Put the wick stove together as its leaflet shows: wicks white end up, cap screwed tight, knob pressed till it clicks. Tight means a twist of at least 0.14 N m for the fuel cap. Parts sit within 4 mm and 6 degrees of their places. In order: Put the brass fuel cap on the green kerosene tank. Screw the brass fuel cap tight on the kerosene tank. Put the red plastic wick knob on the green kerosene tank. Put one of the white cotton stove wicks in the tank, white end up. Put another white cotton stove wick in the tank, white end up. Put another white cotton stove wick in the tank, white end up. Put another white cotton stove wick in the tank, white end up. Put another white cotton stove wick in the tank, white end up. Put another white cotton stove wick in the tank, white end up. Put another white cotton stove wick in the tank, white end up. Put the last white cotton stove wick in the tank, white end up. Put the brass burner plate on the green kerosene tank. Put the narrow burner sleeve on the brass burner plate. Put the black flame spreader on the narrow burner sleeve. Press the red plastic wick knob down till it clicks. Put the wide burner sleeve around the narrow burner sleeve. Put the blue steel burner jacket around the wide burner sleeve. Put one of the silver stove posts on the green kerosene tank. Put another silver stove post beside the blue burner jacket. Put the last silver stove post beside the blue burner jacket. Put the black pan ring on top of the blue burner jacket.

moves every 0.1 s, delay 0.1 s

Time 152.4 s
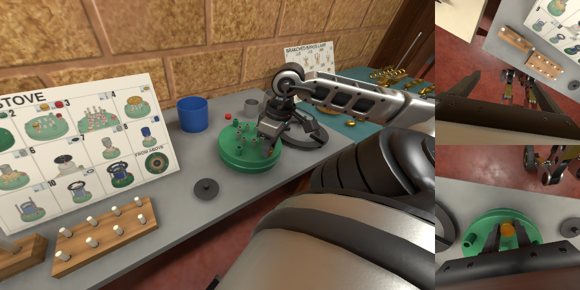C541 R538591342500600500437500423030e601545307 L400543253501600500570499572110e394500182 E454541

R500500500500506500500
R500500500500516500500
R500500500500528500500
R500500500500540500500e501502499
R500500500500548500500
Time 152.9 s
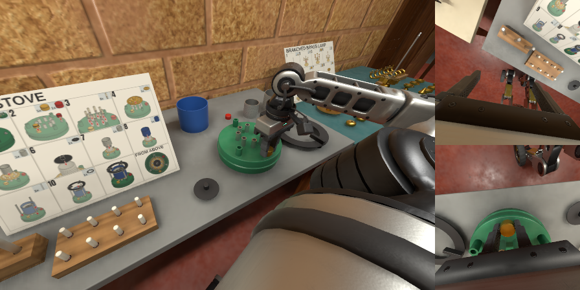C541 R538591342500600500415500447030e601545307 L400543253501600500570499572110e394500182 E454541

R500500500500550500500e501502499
R500500500500550500500
R501500500499550500500e501502499
R501500500499550500500
R501500500500550500500e499502500
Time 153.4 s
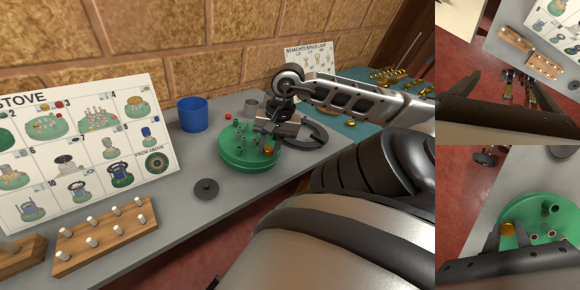C541 R538592342500600500407500538030e601545307 L400543253501600500570499572110e394500182 E454541

R501500500500550500500
R501500500500550500500e499502500
R501500500500551500500
R502500500499551500500
R502500500499550499500e499502501
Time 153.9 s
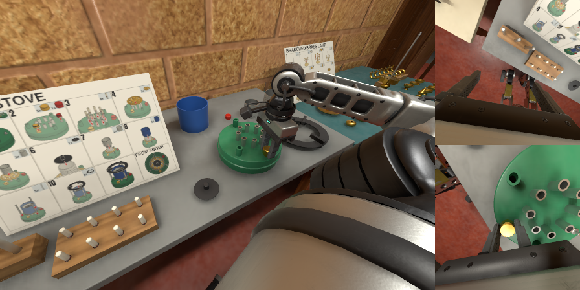C541 R538592342499600500488500599030e601546307 L400543253501600500570499572110e394500182 E454541

R502500499500550499500
R501500499500550500500
R501500499499550500500e501501499
R501500499499550499500
R501500499499550500500e499503500
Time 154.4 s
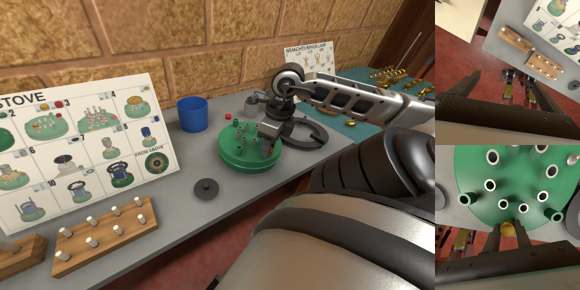C541 R538592342500600501567500574030e601546307 L400543253501600500570499572110e394500182 E454541

R501500499499550500500
R501500499499550500500
R501500499499550500500e499502500
R501499498499550500500
R501499498499550500500e499502500
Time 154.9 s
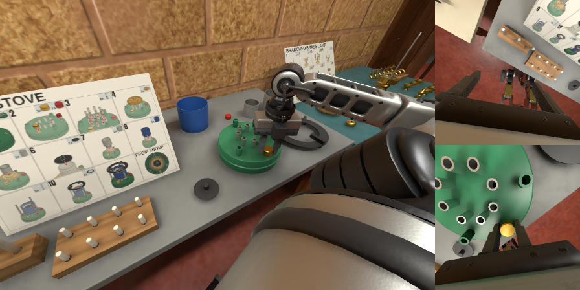C541 R538592342500600500598500478030e601547307 L400543253501600500570499572110e394500182 E454541

R500499498499550500500
R500499499499550500500e500502500
R500499499499550500500
R500499499499550500500e500502500
R500499499499550500500
